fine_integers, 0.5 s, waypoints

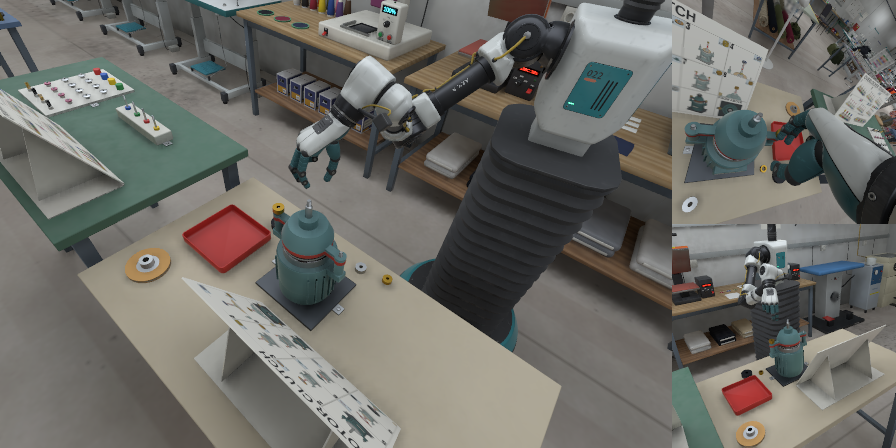R 495 -467 305, 0 1 -100, 76 -65 0, 34, tips 15 22 124, 23 71 125, 7 72 125, -10 40 66, -21 39 60. Base. Camera 1012 -185 770, -64 -28 -71, -47 88 8
49527,-46731,30469,-28454,-13201,-118,3409,1468,2238,12429,2334,7139,12546,669,7154,12492,-984,3989,6586,-2115,3881,5962,0,0,0

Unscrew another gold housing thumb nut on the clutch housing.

54181,-53315,26469,-31056,-5148,-21,3388,1483,2213,12436,2328,7086,12546,567,7024,12490,-989,3985,6572,-2089,3875,5969,10,19,2
